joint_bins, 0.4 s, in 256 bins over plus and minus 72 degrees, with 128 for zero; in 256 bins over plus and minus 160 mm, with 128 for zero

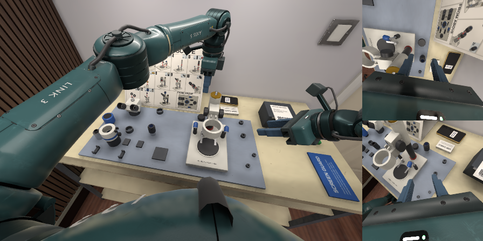R joints 87 79 -92 130 -99 42 -173, 435 -202 1017, 49 51 -71, 72 -69 0, 47. L joints 98 -8 -96 30 -80 93 -59, 598 -4 1045, 0 0 -100, 99 -13 0, 46. Torso joints 414. Base. Head 10 46. Camera 109 14 1343, 68 12 -72, 17 -99 0

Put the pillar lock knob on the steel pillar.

128 128 128 128 128 128 128 109 125 129 128 131 126 125 106 106 128 128 128 128 128 128
